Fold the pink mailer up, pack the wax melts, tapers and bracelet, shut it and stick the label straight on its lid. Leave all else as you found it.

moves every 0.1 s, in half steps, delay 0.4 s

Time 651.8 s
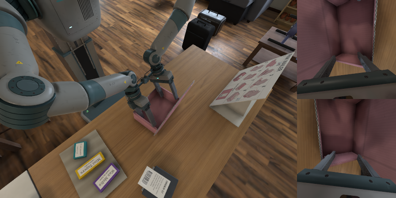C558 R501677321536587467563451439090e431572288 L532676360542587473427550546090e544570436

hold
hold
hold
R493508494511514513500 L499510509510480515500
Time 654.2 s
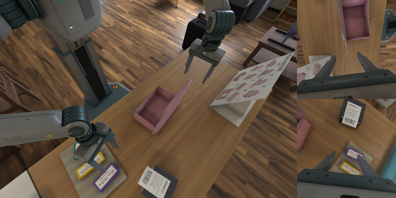C558 R461660269518596480458489410088e371565269 L558634363499600500420499560087e546547447

hold
hold
hold
hold
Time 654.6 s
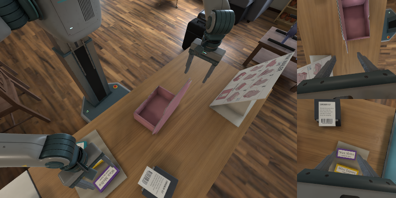C558 R456664256520597484436500423088e363567269 L558634363500600500420500560087e546547446

hold
R498498505 L500498504
L501498508
hold
hold
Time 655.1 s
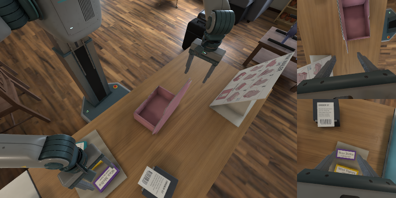C558 R455664255520597483436500423088e362567269 L558634363500600500420500560087e545547446

hold
hold
R499508503500500500540
R499522503
R499554503
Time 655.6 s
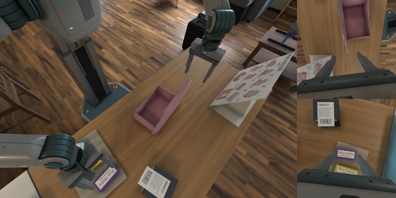C558 R455664256520597483436500423088e362567269 L558634364500600500420500560087e545546447

R499582503500498500500
R496590501
R499580503e532532500
R499560503e526524501
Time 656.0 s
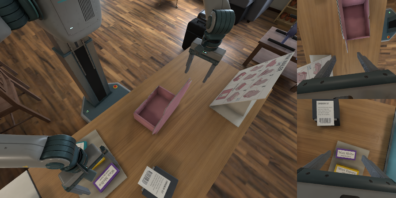C558 R455667256520597484436500423128e363568269 L558634364500600500420500560087e545546447

R499542503
R499522503
R499510503
hold
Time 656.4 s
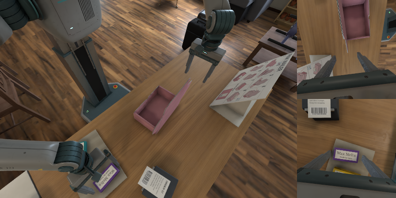C558 R455681255520597484437500423128e366574270 L558634364500600500420500560087e545547447

hold
hold
hold
hold
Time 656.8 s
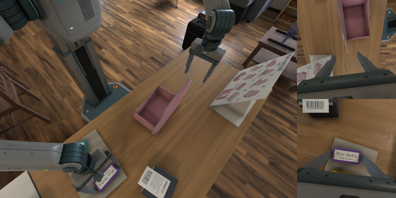C558 R455685255520597484437500423128e368576270 L558634364500600500420500560087e545547447

R499496503
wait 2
R499496503500500500460
R499496503500500500460
R499496503500500500460
R501496502498500501490
R501480502498500501490
R501454504500500500490
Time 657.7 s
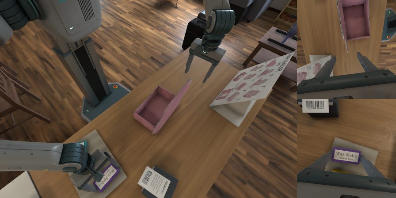C558 R455685255520597484437500423109e368576270 L558634364500600500420500560087e545547447

R505412513
R512372530
R525364555500498500500e497444497
R535392579e523454498
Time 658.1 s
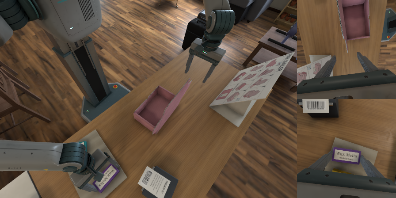C558 R455684255520597483437500423109e368576270 L558634364500600500420500560087e545547447

R548434608e552474497
R560466633500496500500e579486499
R569482651500496500500e601496502
R574488664500496500500e625502507
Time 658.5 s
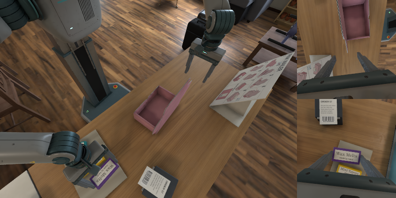C558 R457665260521597484437500423109e364569269 L558634364500600500420500560087e545547447

R580492664500496500500e639506515
R583496654e646506523
R587498636
R589498620502498499500
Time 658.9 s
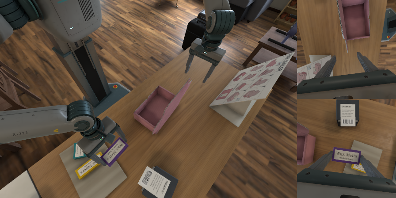C558 R467659281521597484438500422109e374565269 L558634364500600500420500560087e545547447

R592500606
R597504596e630514553
R603504584e626514559
R608506574e621512565
